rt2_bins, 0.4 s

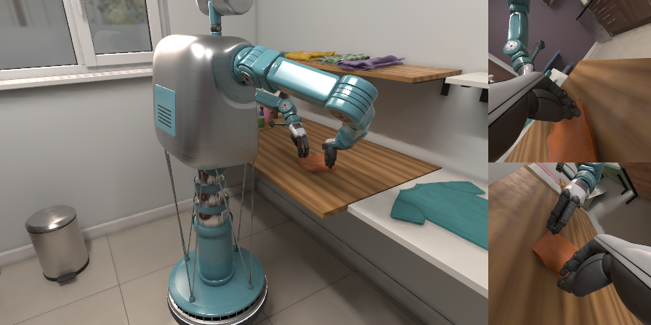R 369 -285 833, 9 15 -98, 50 85 18, 4, tips 15 34 124, 21 53 126, 4 53 125. L 350 -155 831, -1 -32 -95, 34 89 -30, 0, tips 13 -53 122, 21 -44 122, 3 -53 127. Base. Camera -500 -982 1328, 51 75 -41, 82 -57 -2

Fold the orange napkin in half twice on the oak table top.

0 113 141 126 130 128 128 255 128 132 128 128 127 128 128 128 128 133 151 134 124 129 131 255 126 135 129 130 124 130 128 126 129 128 128 128
